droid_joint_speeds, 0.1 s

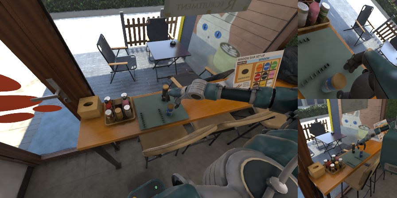R joints 85 91 -109 119 57 -36 34, 441 -340 1068, 0 1 -100, 98 18 0, 50, tips 15 14 124, 24 79 126, 6 79 125, -10 40 66, -22 39 60. Torso joints 890. Base. Head -25 50. Camera 123 -39 1607, 58 -27 -77, -42 -91 0

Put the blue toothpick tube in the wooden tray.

[-0.07, -0.06, -0.05, -0.05, -0.14, 0.10, 0.11, 0.48, 0.000, 0.000, 0.000, 0.000, 0.000, 0.000, 0.000, 0.000, 0.000, 0.000, 0.000, 0.000, 0.000, 0.000, 0.000, -0.001, 0.000, 0.000, 0.00, 0.00, 0.00]
